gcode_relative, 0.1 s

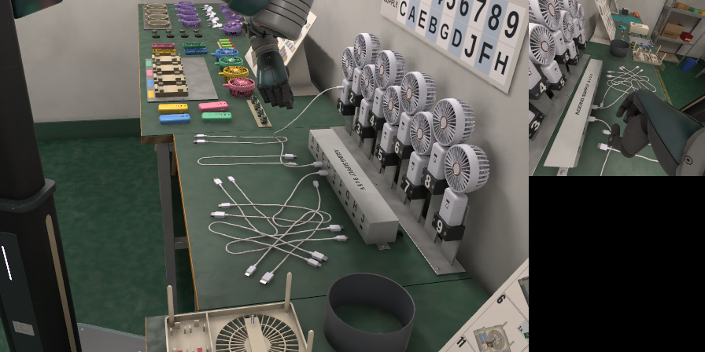R 370 -463 961, 12 -40 -91, -98 -17 -6, 6, tips 17 32 106, 18 61 107, 7 44 74, -10 40 66, -21 39 59. Base. Camera -833 -646 1470, 85 17 -51, 22 -97 4

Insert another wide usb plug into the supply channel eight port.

G91 G1 X0.0 Y0.0 Z0.0 A0.0 B0.0 C0.0 S5.2
M100 (base) -21.8 -10.8 -0.1
